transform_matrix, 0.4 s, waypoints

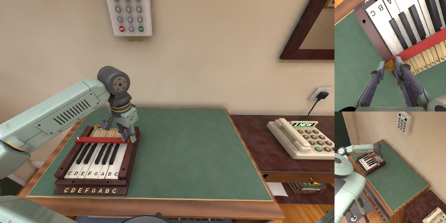R 606 -31 105, 0 0 -100, 82 57 0, 24. Base. Camera 234 -34 517, 71 -31 -64, -40 -92 0
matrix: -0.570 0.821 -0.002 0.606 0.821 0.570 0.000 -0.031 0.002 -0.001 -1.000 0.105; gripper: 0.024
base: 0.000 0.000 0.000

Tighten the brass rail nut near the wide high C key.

matrix: -0.578 0.816 -0.002 0.607 0.816 0.578 0.000 -0.030 0.001 -0.002 -1.000 0.105; gripper: 0.039
